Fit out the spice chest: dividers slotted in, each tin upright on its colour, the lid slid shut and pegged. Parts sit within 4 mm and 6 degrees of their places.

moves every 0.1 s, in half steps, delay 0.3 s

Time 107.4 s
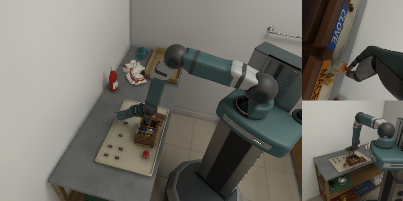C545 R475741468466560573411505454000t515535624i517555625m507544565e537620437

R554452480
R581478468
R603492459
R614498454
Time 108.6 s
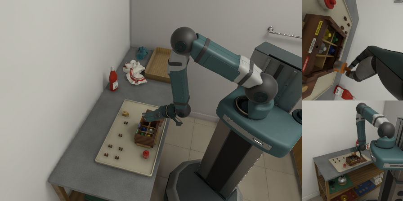C545 R513724451465560572412505453000t515535624i517555625m507545563e541601434

hold
R498502498
R498508498t502511497
R498522500
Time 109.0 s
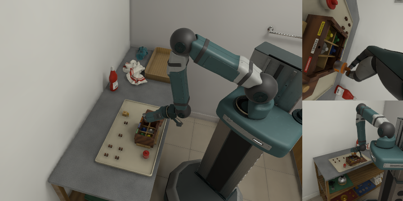C545 R513725452465560572412505454000t515535624i517555625m507545563e541602435

R498534500500500500500
R498550500
R498558498
R500552498
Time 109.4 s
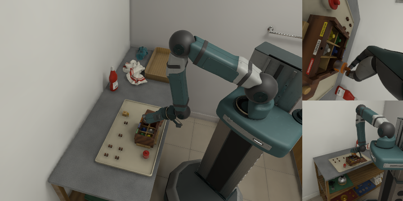C545 R513728451465560572412505454000t516535624i517555625m507545563e540604435

R500540498
R500524500
R500512500
R500504500
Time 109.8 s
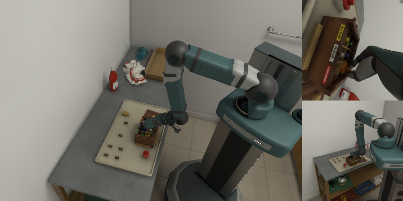C545 R513739451465560572412505453000t516535624i517555625m507545563e537615436

hold
hold
Rt501509497i501492497
Rt500503499i500497499
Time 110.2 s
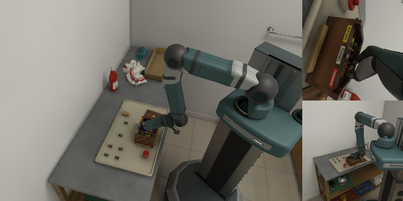C545 R512742451465560572412505453000t516535624i517555625m507545563e537619436

Rt500499500i500501500
Rt500497500i500503500
Rt500497500
hold
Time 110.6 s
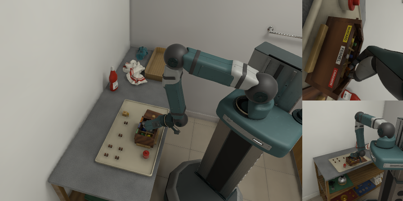C545 R512742451465560572412505453001t516534624i516556626m507545563e537619436

Rt500500501i499503500m500499503
Rt500501500m500500504
Rt500501500m500499504
Ri500502500
Ri500503500m500500502
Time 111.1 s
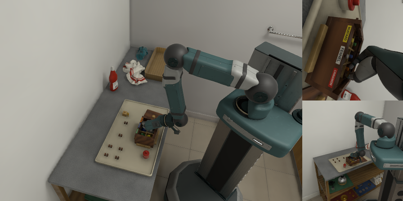C545 R513742451465560572412505453005t515531624i516559625m507545563e537619436

Rm500500502
Ri499503501
Rm500500502
Ri499503501m500500502
R500498500
R502486496500498500500m499500502
R503472492i499503501
